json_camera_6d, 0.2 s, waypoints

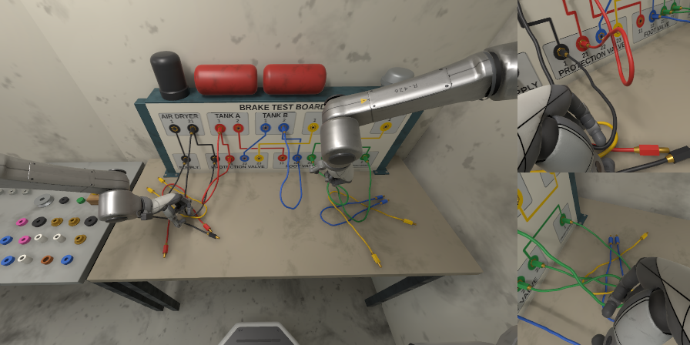R 194 4 625, -36 25 90, 92 26 30, 12, tips 16 31 123, 18 71 124, 7 47 80, -11 44 71. L -262 166 725, 38 72 58, -33 69 -64, 7, tips 17 -35 122, 18 -70 124, 7 -48 81, -11 -43 71. Base. Head -1 47. Camera 704, 0 -68 -73
{"right": {"position": [0.194, 0.004, 0.625], "rotation": [0.161, -0.934, 0.319, 0.920, 0.259, 0.296], "gripper": 0.012, "thumb": [0.016, 0.031, 0.123], "index": [0.018, 0.071, 0.124], "middle": [0.007, 0.047, 0.080], "ring": [-0.011, 0.044, 0.071]}, "left": {"position": [-0.262, 0.166, 0.725], "rotation": [0.861, -0.055, -0.505, -0.332, 0.692, -0.641], "gripper": 0.007, "thumb": [0.017, -0.035, 0.122], "index": [0.018, -0.070, 0.124], "middle": [0.007, -0.048, 0.081], "ring": [-0.011, -0.043, 0.071]}, "base": [0.000, 0.000, 0.000], "head": [-0.011, 0.821]}

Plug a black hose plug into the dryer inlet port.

{"right": {"position": [0.195, 0.004, 0.625], "rotation": [0.160, -0.934, 0.319, 0.919, 0.259, 0.296], "gripper": 0.012, "thumb": [0.017, 0.031, 0.123], "index": [0.018, 0.071, 0.124], "middle": [0.007, 0.047, 0.080], "ring": [-0.011, 0.043, 0.071]}, "left": {"position": [-0.262, 0.183, 0.737], "rotation": [0.844, -0.023, -0.535, -0.381, 0.677, -0.630], "gripper": 0.005, "thumb": [0.017, -0.034, 0.123], "index": [0.019, -0.066, 0.123], "middle": [0.006, -0.047, 0.080], "ring": [-0.011, -0.043, 0.072]}, "base": [0.000, 0.000, 0.000], "head": [-0.011, 0.821]}
